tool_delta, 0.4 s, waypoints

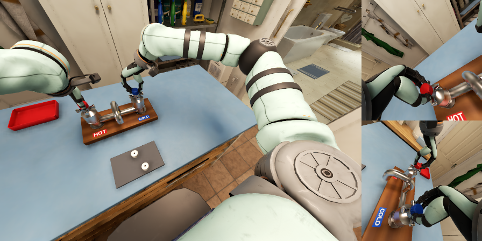R -154 319 383, 1 100 1, -100 1 1, 19, tips 13 23 104, 21 55 106, 5 55 105. L -312 321 294, 1 100 0, 70 -1 -72, 18, tips 11 -23 104, 20 -54 105, 5 -53 105. Base. Camera 465, 7 79 60, 100 -8 0

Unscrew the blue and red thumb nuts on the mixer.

R499500498498500405485t499513496i497491497m501492497 L500500499501499405485t504485496i498508497m499507497 B500500500
